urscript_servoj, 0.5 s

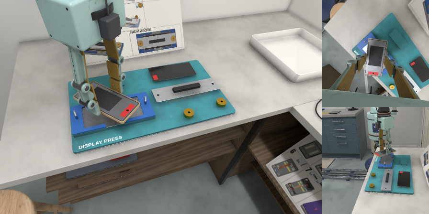R joints -11 56 72 -1 51 -119, 974 186 101, 1 -1 -100, 76 65 0, 73. Torso joints 163. Base. Camera 969 -193 461, 25 62 -74, 94 -33 5
servoj([-0.1971, 0.9781, 1.2650, -0.0105, 0.8933, -2.0777])
rq_move(149)
set_torso([0.163])
set_base([0.000, 0.000, 0.0000])

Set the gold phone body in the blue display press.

servoj([-0.2000, 0.9922, 1.2294, -0.0070, 0.9141, -2.6835])
rq_move(163)
set_base([0.000, 0.000, -0.0001])
